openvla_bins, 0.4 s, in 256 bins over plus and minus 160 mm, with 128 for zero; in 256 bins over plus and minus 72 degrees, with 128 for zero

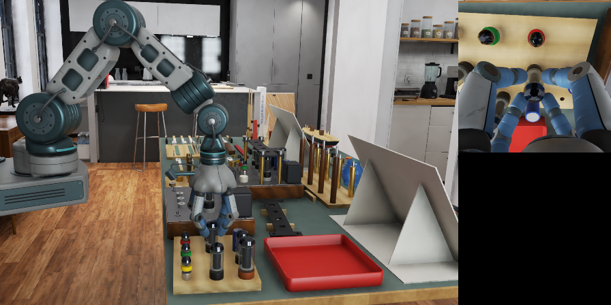R -41 179 1010, -2 98 21, 58 -16 80, 35, tips 0 -27 157, 26 0 157, 0 27 157, -26 0 157. Base. Camera 470, 2 -98 -21

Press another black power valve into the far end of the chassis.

128 128 128 128 128 128 40 128 128 128 128 128 128 128 122 128 129 128 127 128 128 128
